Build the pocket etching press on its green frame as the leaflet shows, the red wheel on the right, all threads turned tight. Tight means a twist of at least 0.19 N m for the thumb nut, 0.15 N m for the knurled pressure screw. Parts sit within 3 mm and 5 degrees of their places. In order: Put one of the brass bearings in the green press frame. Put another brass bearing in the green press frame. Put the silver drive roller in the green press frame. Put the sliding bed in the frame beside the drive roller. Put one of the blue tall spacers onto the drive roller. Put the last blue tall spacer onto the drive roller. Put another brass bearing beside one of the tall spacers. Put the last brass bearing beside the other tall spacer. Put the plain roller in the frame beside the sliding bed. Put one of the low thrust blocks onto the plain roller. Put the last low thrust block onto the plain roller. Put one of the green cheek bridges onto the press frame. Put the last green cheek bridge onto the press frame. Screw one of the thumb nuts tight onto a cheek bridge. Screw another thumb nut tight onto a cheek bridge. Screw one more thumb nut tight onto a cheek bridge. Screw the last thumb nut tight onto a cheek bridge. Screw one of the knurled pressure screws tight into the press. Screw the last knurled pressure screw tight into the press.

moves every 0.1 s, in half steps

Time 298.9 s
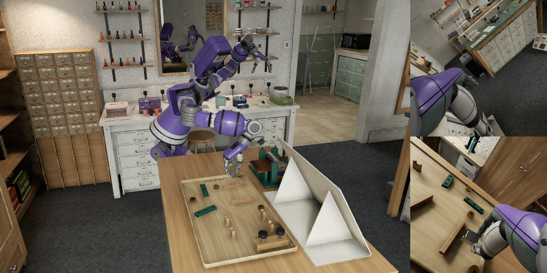C522 R528669552500600500404500472008t515532624i515565625m507545563r490543555e482610580 L593596770500600500400500496096t515512623i521394624m504394625r487393622e542601815

R509480506500490500500e502486500
R522462516500478500500e505472503 Le498498500
R536452527498464498500e509464504
R546452534498452500500
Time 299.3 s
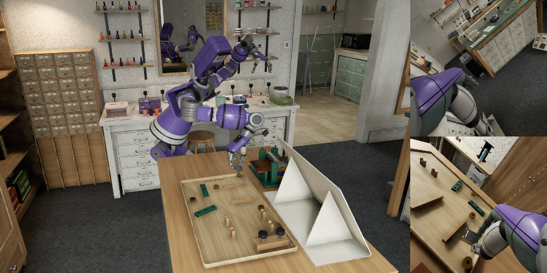C522 R534661557501600500412500453008t515532624i515565625m507545563r490543555e483605581 L593596770500600500400500496096t515512623i521394624m504394625r487393622e542600815

R553452538500444500500
R555454540500444498500
R555456540498444498500
R555458540498442498500
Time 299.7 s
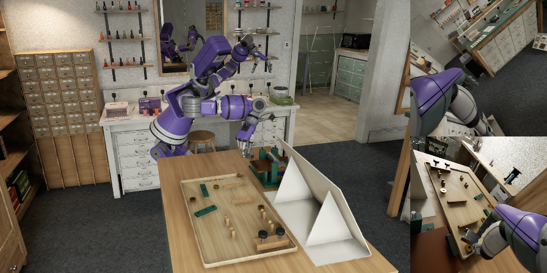C522 R545651565501600499439500421008t515532624i515565625m507545563r490543555e485601582 L593596770500600500400500496096t515512623i521394624m504394625r487393622e542600815

R555460540500442498500e509476506
R555462540500444498500
R555466540500444498500
R555474538500442498500
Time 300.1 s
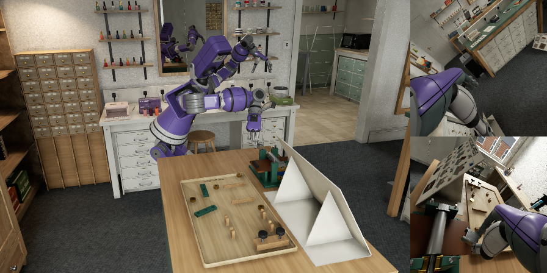C522 R557644574502600499477500403008t515532624i515565625m507545563r490543555e488597583 L593596770500600500400500496096t515512623i521394624m504394625r487393622e542600815

R555482538500444498500
R555490538500444498500
R546512534502452498500e504500501
R536532525502464498500e502504500
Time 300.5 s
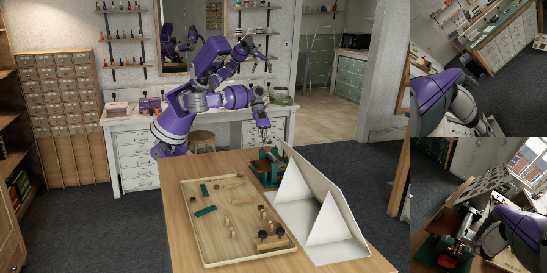C522 R568644581503600500516500401008t515532624i515565625m507545563r490543555e490596584 L593596770500600500400500496096t515512623i521394624m504394625r487393622e542600815

R519542513500480498500
R505540503
R500524500
R498508500502500500500
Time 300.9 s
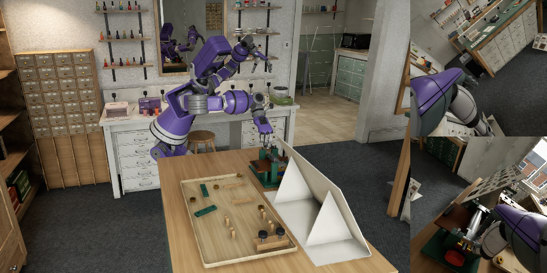C522 R570651582503600500521500402008t515532624i515565625m507545563r490543555e491598583 L593596770500600500400500496096t515512623i521394624m504394625r487393622e542601815

hold
hold
Rt507539480
hold
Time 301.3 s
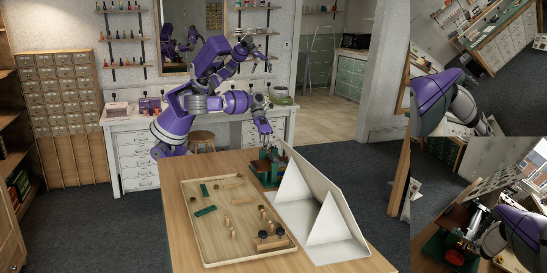C522 R570651582503600501521500402008t516532624i515565625m507545563r490543555e490598583 L593596770500600500400500496096t515512623i521394624m504394625r487393622e542601815

R502500500498502498500
R502504500
R500508500
R500510500
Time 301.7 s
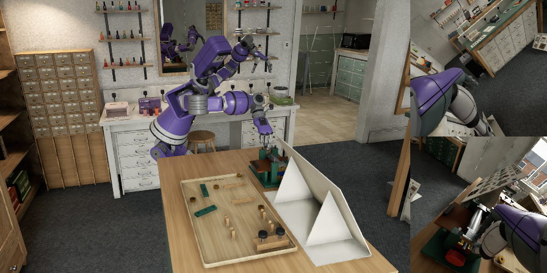C522 R570652582504600500520499402008t517532624i515565625m507545563r490543555e491599583 L593596770500600500400500496096t515512623i521394624m504394625r487393622e542601815

R500510500
R500510500
R500510500t503539480
R500512500
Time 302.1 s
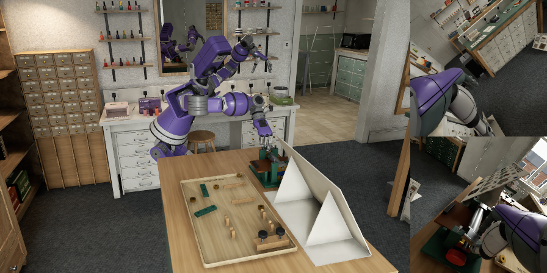C522 R570654582504600500520499402008t517532624i515565625m507545563r490543555e491600583 L593596770500600500400500496096t515512623i521394624m504394625r487393622e542601815

R500512500
R500510500
hold
hold
Rt501521493i504476491
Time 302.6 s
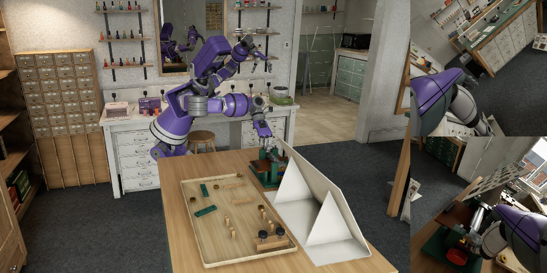C522 R570655582505600500520499402008t516532624i515565625m507545563r490543555e491600583 L593596770500600500400500496096t515512623i521394624m504394625r487393622e542601815

R502502500t500499500i500499500
R500500500i500501500
Rt500499500i500502500
R500498500t500499500i500502500
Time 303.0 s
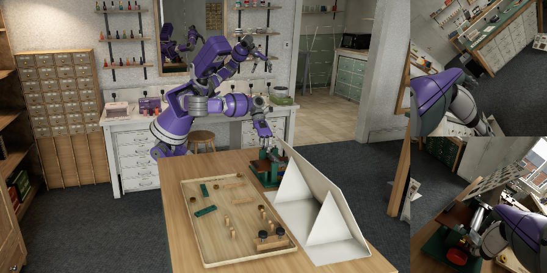C522 R570655582504600500520499402013t516529624i515568625m507545563r490543555e491600583 L593596770500600500400500496096t515512623i521394624m504394625r487393622e542601815

Rt500498500i500502500
Rt500495500i500504500m500499504r500498504
Rt499496500i500502500m499499506r500499505
Rt499504500i500496500m499499510r500498510
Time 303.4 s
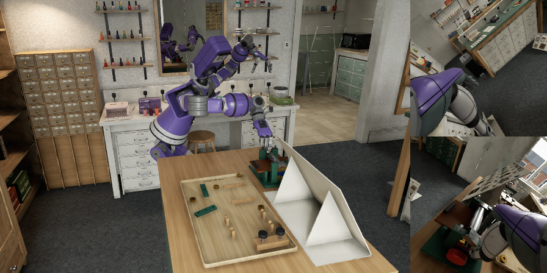C522 R570655582504600500520499402018t516525624i515571626m506544568r490541560e491600583 L593596770500600500400500496096t515512623i521394624m504394625r487393622e542601815

Ri500494500
Ri500494500m500500505
Rt500499500
Rt501515495i502483495m500500499r500500499
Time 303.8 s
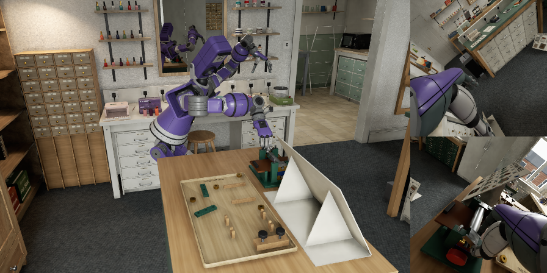C522 R570655582504600500520499402011t515528625i515566626m506543574r490540566e491600583 L593596770500600500400500496096t515512623i521394624m504394625r487393622e542601815

Rt504532487i506469486m500500497r500500497
Rt505543478i508460478m500500497
Rm500500497r500500497
Ri508461478m500500497r500500497
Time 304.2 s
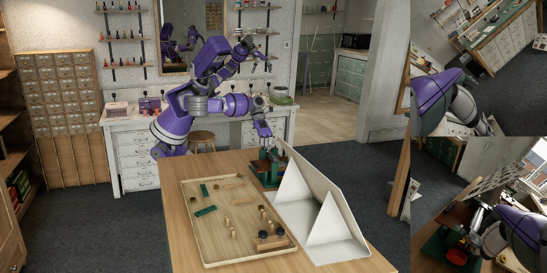C522 R570655582504600500520499402008t515531624i516564625m506544570r490540562e491600583 L593596770500600500400500496096t515512623i521394624m504394625r487393622e542601815

Ri508460478m500500497r500500497
Rm500500497r500500497
R500498500
R500492500500500502500t506541479m500500497r500501497
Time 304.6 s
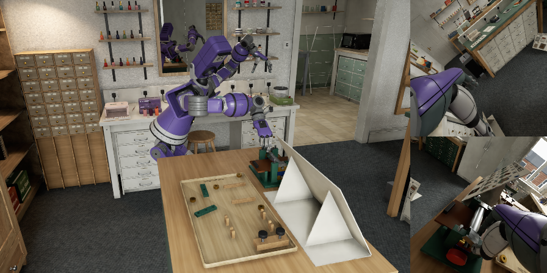C522 R570654582504600500520499402008t514531624i515564625m506544567r490540559e491600583 L593596770500600500400500496096t515512623i521394624m504394625r487393622e542601815

R500486500
R502486502498500509500m500500497r500501498
R504490501495500517500
R506492501495500526500m500501498r500501499
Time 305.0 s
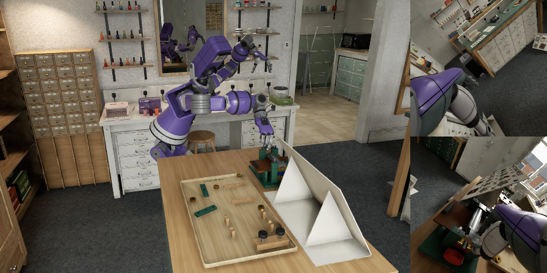C522 R570652582495600498520499402008t514531624i515564625m507544563r490542557e494598584 L593596770500600500400500496096t515512623i521394624m504394625r487393622e542601815

R506494501494500530500e549476523
R505494503492500532500
R505494503492500530500
R504498501495500524500
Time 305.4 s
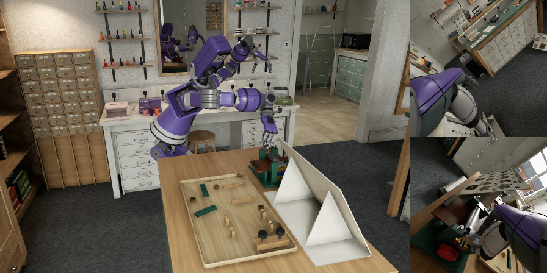C522 R570651582473596493520499402008t514531624i515564625m507545563r490542556e505594589 L593596770500600500400500496096t515512623i521394624m504394625r487393622e542600815

R504498501495500515500
hold
hold
Rt507541479r500501500
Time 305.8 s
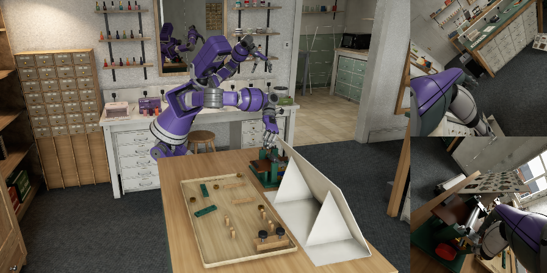C522 R570650582468594491520498402008t515531624i515564625m507545563r490542556e508594591 L593596770500600500400500496096t515512623i521394624m504394625r487393622e542600815

hold
hold
R500500498502500500500
hold
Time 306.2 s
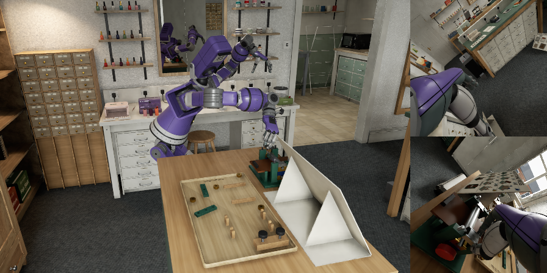C522 R570651582468594492520498402008t516531624i515564625m507545563r490543556e508594591 L593596770500600500400500496096t515512623i521394624m504394625r487393622e542600815

R500504498
R500508500500502500500
R500512500
R500510500
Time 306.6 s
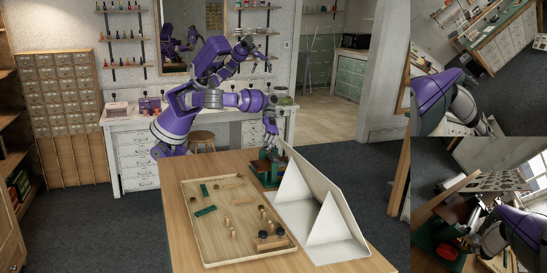C522 R570652582468594492520499402008t515531624i515564625m507545563r490543556e508595591 L593596770500600500400500496096t515512623i521394624m504394625r487393622e542600815

R500510500
R500512500
R500514500
R500512500
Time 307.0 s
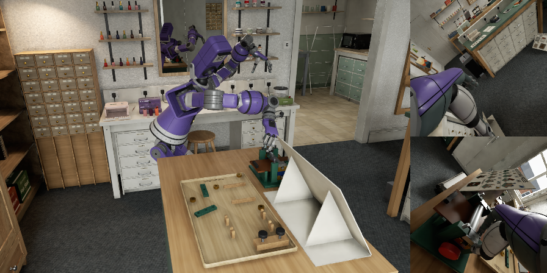C522 R570655582468594493520499402008t515531624i515564625m507545563r490543556e509596591 L593596770500600500400500496096t515512623i521394624m504394625r487393622e542600815

R500506498
hold
hold
hold
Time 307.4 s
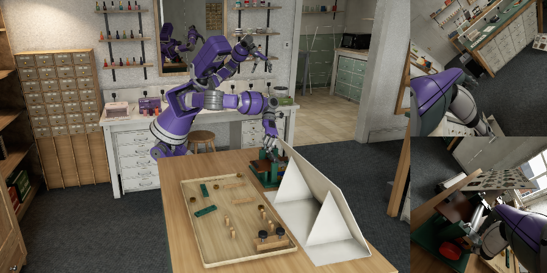C522 R570655582468594492520499402008t515531624i515564625m507545563r490543556e509596591 L593596770500600500400500496096t515512623i521394624m504394625r487393622e542600815

Rt503523492i504478492
R500498500t500501500i500499500
R500496500t500499500i500501500
Rt500499500i499502500
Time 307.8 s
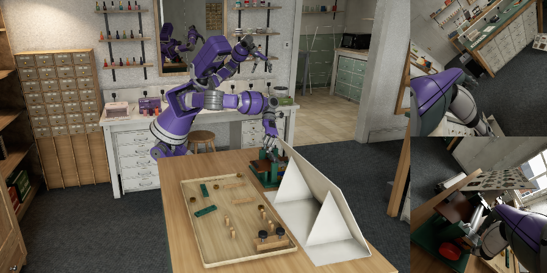C522 R570655582468594492520499402012t515528624i515566626m507545563r490543556e508596591 L593596770500600500400500496096t515512623i521394624m504394625r487393622e542600815

Rt500499499
R500498500t500498499i500502499
Rt500495500i500504500m500499504r500498504
Rt500496500i500503500m500498507r500499505
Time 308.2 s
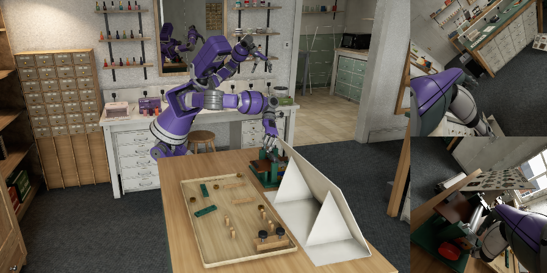C522 R570655582468594492520499402017t515525624i515570625m507544565r490542558e508596591 L593596770500600500400500496096t515512623i521394624m504394625r487393622e542600815

R500498500t500498500i500500501m500499508r500499505
R500488500i500499500m500500506r500499505
R500478500m500501504r500499504
R500474500t500500501m500500502r500499503
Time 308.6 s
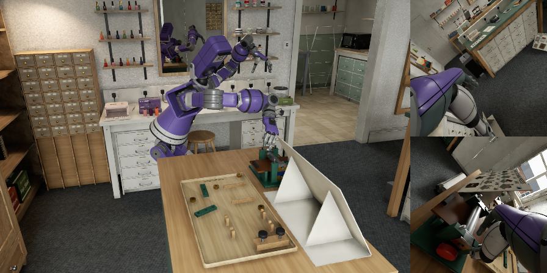C522 R570652582468595492520499402017t515524624i515569626m507543572r490541564e508595591 L593596770500600500400500496096t515512623i521394624m504394625r487393622e542600815

R500478500m500500502r500499502
R500488500
Rt500501500
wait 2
Rt500499500i500501500
Rt500491502i499510502
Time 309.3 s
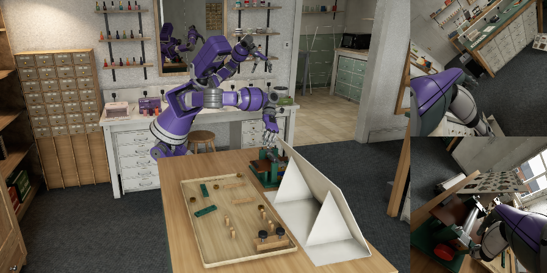C522 R570649582468594492520499402017t515525625i515570625m507543574r490540566e508594591 L593596770500600500400500496096t515512623i521394624m504394625r487393622e542600815

Rt500478501i499523501
Rt500470499i500528499
Rt500473497i501524497
Ri501514497
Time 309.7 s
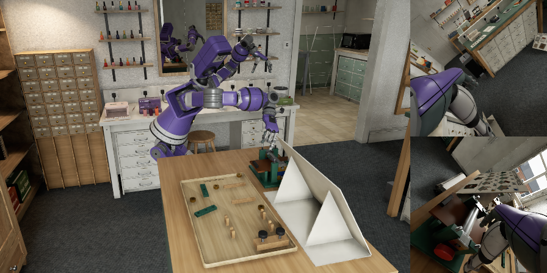C522 R570649582468594492520499402056t515499626i515596626m507543574r490540566e508594591 L593596770500600500400500496096t515512623i521394624m504394625r487393622e542600815

hold
hold
hold
R484496483502496498500t500510502i500494502
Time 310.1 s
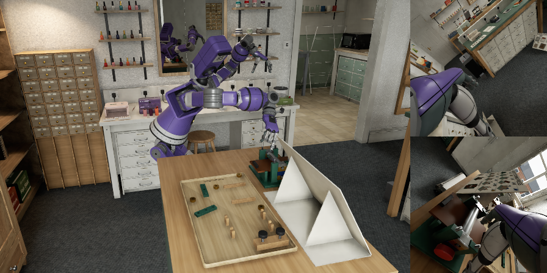C522 R570649582468594492520499402072t515488623i515606624m507543574r490540566e508594591 L593596770500600500400500496096t515512623i521394624m504394625r487393622e542600815

R468494462501494496500t500515502i500489502e452500477
R449498439503492493500t500514499i500488501e426504468
R436502425503490493500t500510495i500489497e407516464
R431510420502490491500t500509489i500490491e397530466
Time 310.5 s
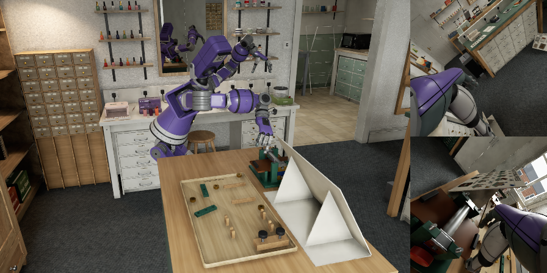C522 R560649570473596492525499403047t515505623i515591625m507543574r490540566e493596584 L593596770500600500400500496096t515512623i521394624m504394625r487393622e542600815

R430516418502490491500t501510484i500488483e396544472
R428518417502490491500t501509487i501490486e398552480
R425520413502490491500t501511493i501490492
R428520417502488491500t499501499i499501500
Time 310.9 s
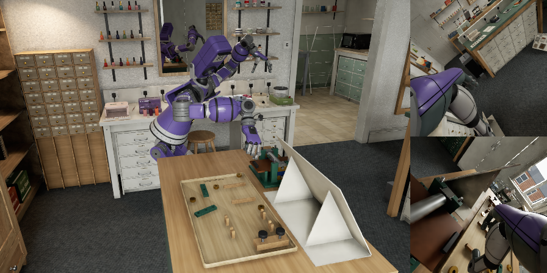C522 R545653552480598493533500406027t516518607i516576608m507543574r490540566e470606580 L593596770500600500400500496096t515512623i521394624m504394625r487393622e542600816

R428522417502488491500t500505498i500496498m500500498r500500499
R430520418504490491500t501503499i501496499m499500500r500501500
R428522415504490491500i501498499
R428520417502490491500t500499500i500500501r500500501
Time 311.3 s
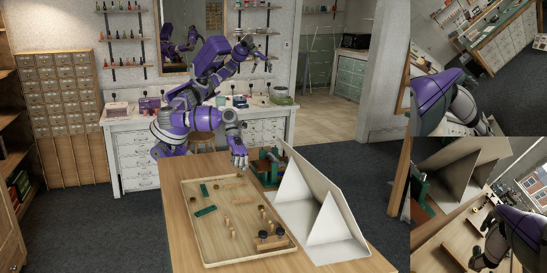C522 R530657534487599494541500409021t517522606i517572607m506543574r490541566e454614582 L593596770500600500400500496096t515512623i521394624m504394625r487393622e542600816

R428522417502490491500t499500499i500497499m500500499r500500499
R430522418504488491500t500499500i500498500m501500500r500499500
R428522417505488493500t500501500
R428520417503490493500t500504500i500497499m500500499r500500499
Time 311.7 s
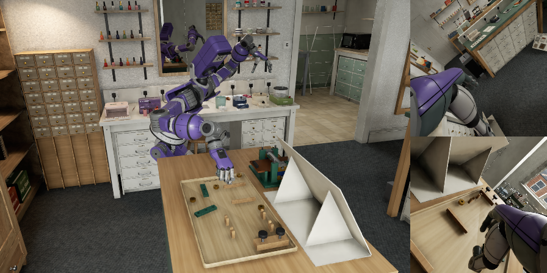C522 R516662518492600497548501412020t517522606i517571607m506543574r490540566e446617584 L593596770500600500400500496096t515512623i521394624m504394625r487393622e542600816

R430522416504490491500t500501500i500499500m500500501r500501500
R433524420504490491500i500501500r500500501
R441526428503490493500r500500501
R457528449501492496500
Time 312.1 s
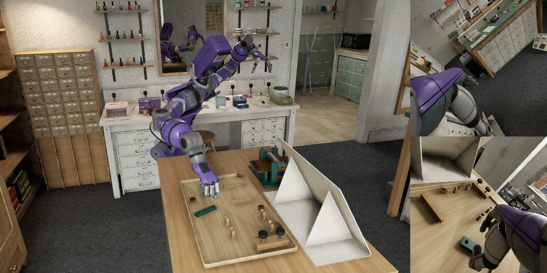C522 R500667499499600501555501417019t517523606i517571607m506543575r490540566e450616583 L593596770500600500400500496096t515512623i521394624m504394625r487393622e542600816

R476526470
R489518486
hold
hold
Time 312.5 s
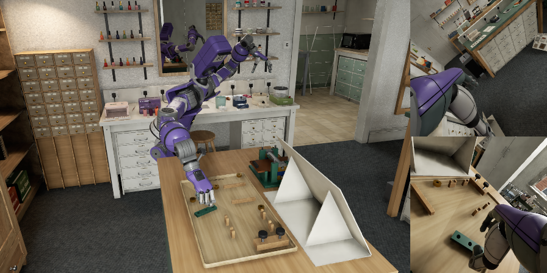C522 R497671495500600501557501418019t517523606i517571607m506543575r490540566e454615582 L593596770500600500400500496096t515512623i521394624m504394625r487393622e542600816

hold
R500516502498500498500
R502532502
R500540502
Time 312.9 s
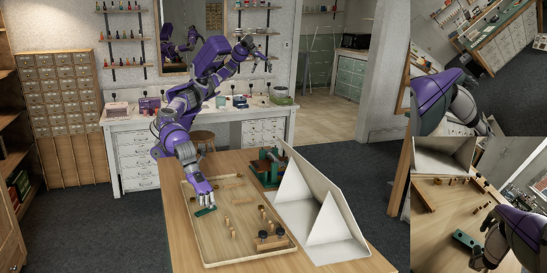C522 R497675495500600500556499417019t517523606i517571607m506543575r490540566e454616582 L593596770500600500400500496096t515512623i521394624m504394625r487393622e542600816

R502538502
R500534500
R500528500
R500516500
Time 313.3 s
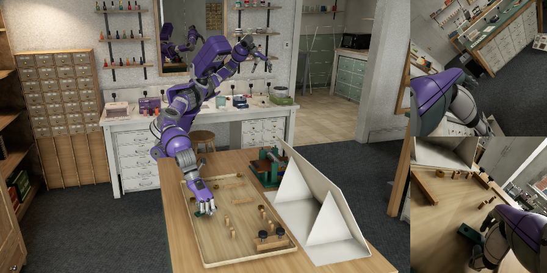C522 R497682495500600500557500418019t517523606i517571607m506543575r490540566e456616581 L593596770500600500400500496096t515512623i521394624m504394625r487393622e542600816

hold
Ri500500501
hold
Rt500502501i500498501
Rt501504500i501495500
R500502500t501504500
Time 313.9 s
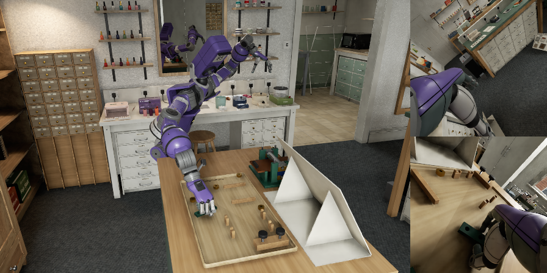C522 R497682495500600499557499417016t517525606i517568608m506543575r490540566e456616581 L593596770500600500400500496096t515512623i521394624m504394625r487393622e542600816

Rt500504500i500495500
Rt500502500i500496500
Rt500502500i500496500
Rt500502500i500498500
Rt500501500i500500501
Rt500502499i500498499m500500499r500500499
Rt501504498i501495498m500500497r500500497
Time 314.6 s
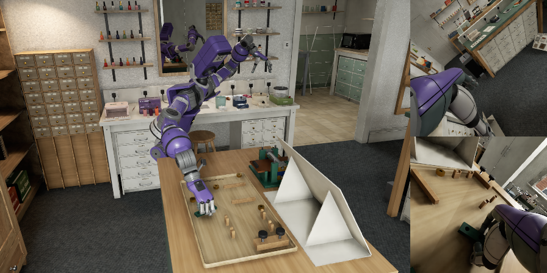C522 R497682495500600500557499418009t517529606i518563607m507543574r490540565e457616581 L593596770500600500400500496096t515512623i521394624m504394625r487393622e542600816

Rt501506497i502493496
Ri501493497m500500497r500500497
Rt500507498i501492497m500500497r500500497
Rm500500497r500500497
Rm500500497r500500497
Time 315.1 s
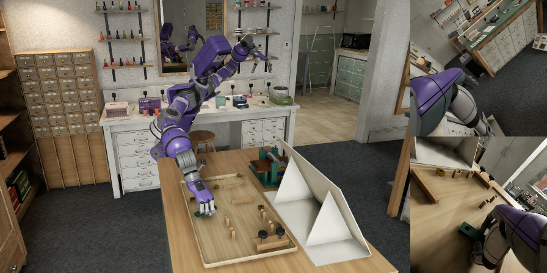C522 R497682495500600499557499418008t517530606i518563607m507543569r490540561e457616581 L593596770500600500400500496096t515512623i521394624m504394625r487393622e542600816

R500498500m500500497r500501497
R500478500
R503454505m500500497r500501498
R518442531502504500500
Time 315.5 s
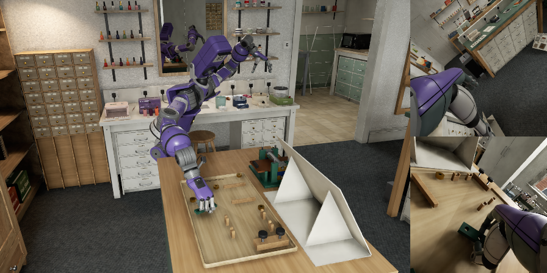C522 R497678496500600500557500418008t517530607i518563608m507543566r490541558e454616582 L593596770500600500400500496096t515512623i521394624m504394625r487393622e542600816

R536440556502506500500
R547448572500508500500m500501498r500501499
R555456583498510500500
R562462585500512500500
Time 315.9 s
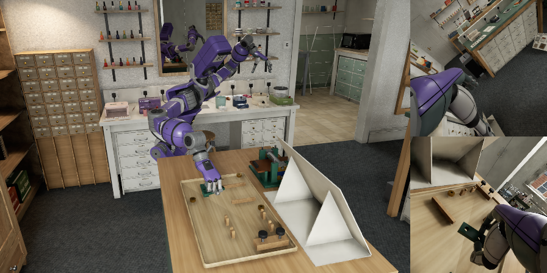C522 R507667510500600499551499414009t517530607i518563608m507544563r490542556e442617586 L593596770500600500400500496096t515512623i521394624m504394625r487393622e542600816

R570464586502512500500
R575466581502512500500
R581466576502512500500
R586466570502512500500
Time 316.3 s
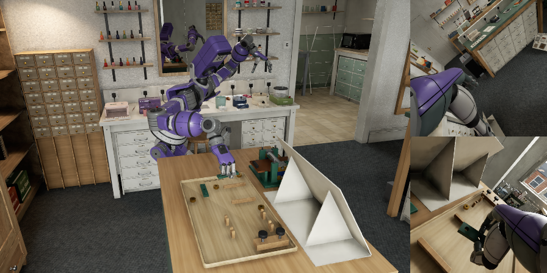C522 R522659527501600499543499410009t517530607i518563608m507544563r490543556e444616585 L593596770500600500400500496096t515512623i521394624m504394625r487393622e542600816

R589466566502510502500
R593466557502510502500
R595466548500512500500
R600468543500512500500
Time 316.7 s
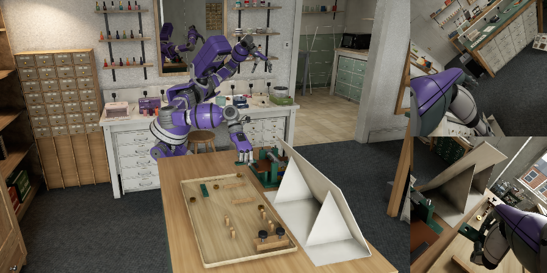C522 R542651539500600499535499406009t517530607i518563608m507544563r490543556e459612581 L593596770500600500400500496096t515512623i521394624m504394625r487393622e542600816

R606470538500512500500
R608478531500512500500e611472502 Le500502500
R607486523500512500500
R606492517500510500500
